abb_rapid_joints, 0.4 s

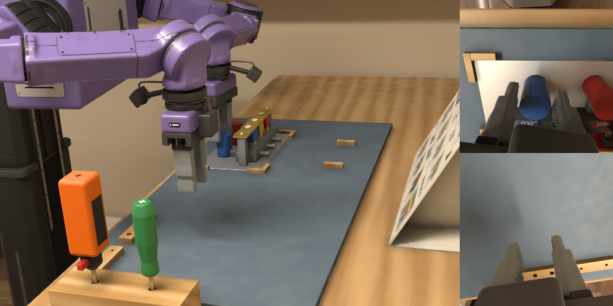R joints 128 84 50 115 -54 -104 66, 430 -391 127, 0 0 -100, -6 -100 0, 35. L joints 70 28 96 121 -67 -118 -63, 350 25 67, 0 0 -100, 24 97 0, 40. Torso joints 741. Base. Camera 807 -1419 558, -27 90 -34, 96 27 -7
T_ROB_R: MoveAbsJ [128.2,83.6,49.8,114.8,-54.4,-104.3,65.9], vmax, fine, tool0;
T_ROB_R: g_MoveTo 34.5;
T_ROB_L: MoveAbsJ [70.2,28.4,96.2,120.9,-67.2,-118.0,-63.4], vmax, fine, tool0;
T_ROB_L: g_MoveTo 39.9;
Set_torso [741.5];
Set_base [0.0,0.0,0.0];

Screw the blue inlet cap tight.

T_ROB_L: MoveAbsJ [78.1,26.8,89.7,119.2,-66.7,-110.0,-7.0], vmax, fine, tool0;
